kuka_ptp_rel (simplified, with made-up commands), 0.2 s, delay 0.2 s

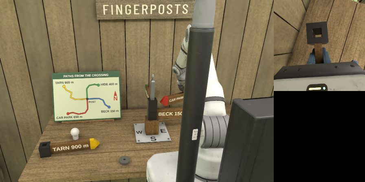R joints 8 41 94 -38 40 -88, 666 -177 166, 13 -42 -90, -95 -32 0, 18. Torso joints 495. Base. Camera -523 367 752, 90 -15 -40, -17 -99 0

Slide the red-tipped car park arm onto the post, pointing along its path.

PTP_REL {A1 -1.43, A2 -8.22, A3 5.94, A4 4.31, A5 -1.92, A6 -12.76}
GRIP(0.0)
